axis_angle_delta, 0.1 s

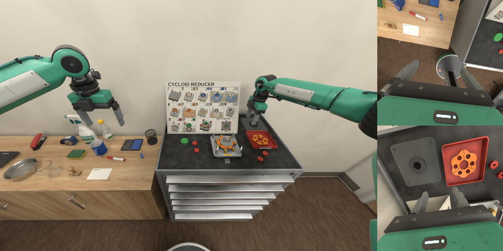R 713 -365 94, 0 2 -100, -100 0 0, 64. L 510 305 237, 0 0 -100, 0 -100 0, 110. Base. Camera 141 -1 530, 76 -1 -65, -1 -100 0

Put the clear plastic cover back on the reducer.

right position: 3.5 -4.0 -1.1; rotation: -0.62 -0.78 0.07 0.5
left position: 0.0 0.0 0.0
base: 0.0 0.0 0.0
